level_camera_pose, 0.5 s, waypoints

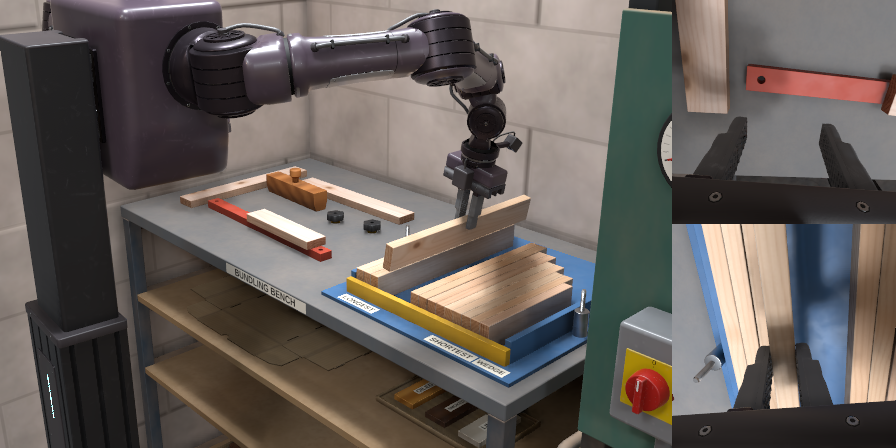R 240 564 1495, -12 98 13, 64 17 -74, 19. L -293 561 1883, 5 100 -5, 66 -7 -75, 59. Base. Camera 685, 0 36 93, 100 1 0
R560641624488598513564517426019 L427640721505600495566493425059 B500500500

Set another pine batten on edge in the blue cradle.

R560641624488598513564518426013 L420642726501600500566500425059
